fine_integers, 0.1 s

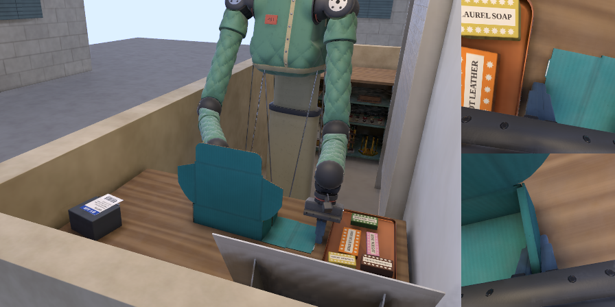R 860 64 22, 49 5 -87, 11 -99 0, 9. L 808 463 14, 21 3 -98, 11 -99 -1, 0. Base. Camera 1795 708 709, -80 -46 -39, -51 86 2
85956,6361,2229,-30117,-1627,-7938,912,80841,46327,1384,-31027,-1702,-3272,0,0,0,0

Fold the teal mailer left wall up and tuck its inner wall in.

86121,6477,1453,-29889,-1604,-8554,667,80952,45778,1769,-31094,-1684,-3258,39,8,-3,-4
